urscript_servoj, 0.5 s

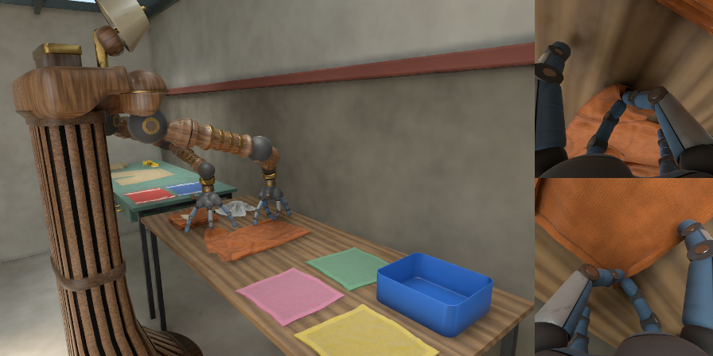R joints 13 75 -104 61 80 -74 -36, 785 -39 27, -1 -7 -100, 4 100 -7, 0, tips 0 -12 175, 115 0 177, 0 7 173, -116 0 177. L joints 35 75 -118 122 63 -73 -25, 455 46 41, -3 -5 -100, 47 88 -6, 0, tips 0 11 175, 115 0 177, 0 -7 173, -116 0 177. Torso joints 380. Base. Camera -379 -1419 649, 62 75 -22, 77 -64 -4
servoj([0.2211, 1.3022, -1.8073, 1.0566, 1.4021, -1.2927, -0.6298]) # right
rq_move(255) # right
set_thumb([0.000, -0.012, 0.175]) # right
set_index([0.115, 0.000, 0.177]) # right
set_middle([0.000, 0.007, 0.173]) # right
set_ring([-0.116, 0.000, 0.177]) # right
servoj([0.6164, 1.3065, -2.0521, 2.1260, 1.1012, -1.2715, -0.4330]) # left
rq_move(255) # left
set_thumb([0.000, 0.011, 0.175]) # left
set_index([0.115, 0.000, 0.177]) # left
set_middle([0.000, -0.007, 0.173]) # left
set_ring([-0.116, 0.000, 0.177]) # left
set_torso([0.380])
set_base([0.000, 0.000, 0.0000])

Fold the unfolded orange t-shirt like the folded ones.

servoj([0.2614, 1.3151, -1.7832, 1.1056, 1.4033, -1.3139, -0.4992]) # right
set_thumb([0.000, 0.001, 0.167]) # right
set_index([0.116, 0.000, 0.177]) # right
set_middle([0.000, -0.008, 0.162]) # right
servoj([0.5897, 1.3109, -1.9634, 2.1654, 1.1405, -1.3622, -0.2429]) # left
set_thumb([0.000, -0.002, 0.167]) # left
set_index([0.116, 0.000, 0.177]) # left
set_middle([0.000, 0.009, 0.162]) # left
set_ring([-0.116, 0.000, 0.176]) # left
set_base([0.000, 0.000, 0.0001])
